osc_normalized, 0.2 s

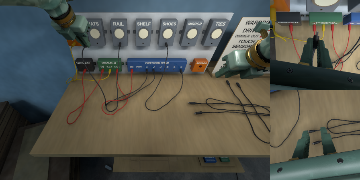R 502 -314 204, 52 1 -85, 0 -100 -1, 24. L 651 206 247, 48 -11 -87, -23 -97 0, 11. Base. Head 0 45. Camera 158 0 469, 71 0 -71, 0 -100 0

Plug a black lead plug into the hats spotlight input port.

[0.000, 0.000, 0.000, 0.000, 0.000, 0.000, 0.56, 0.154, 0.015, -0.010, 0.007, -0.007, 0.231, 0.99, 0.000, 0.000, 0.000, 0.000, 0.000]
